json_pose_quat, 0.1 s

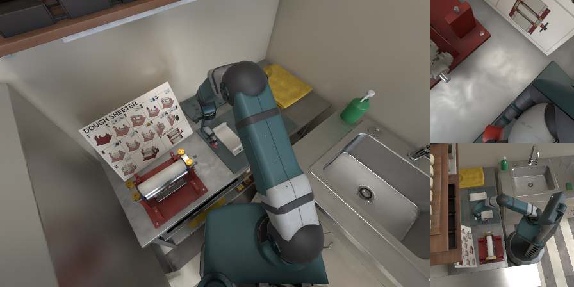R 472 184 114, -61 -47 -64, 44 46 -77, 8, tips 16 30 124, 16 62 126, 7 45 63. Base. Camera 9 174 856, 53 1 -85, 1 -100 0
{"arm": {"position": [0.472, 0.184, 0.114], "rotation": [0.207, -0.359, -0.830, 0.373], "gripper": 0.008, "thumb": [0.016, 0.030, 0.124], "index": [0.016, 0.062, 0.126], "middle": [0.007, 0.045, 0.063]}, "base": [0.000, 0.000, 0.000]}

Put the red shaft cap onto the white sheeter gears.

{"arm": {"position": [0.444, 0.223, 0.124], "rotation": [0.275, -0.364, -0.752, 0.476], "gripper": 0.000, "thumb": [0.017, 0.040, 0.122], "index": [0.017, 0.052, 0.122]}}
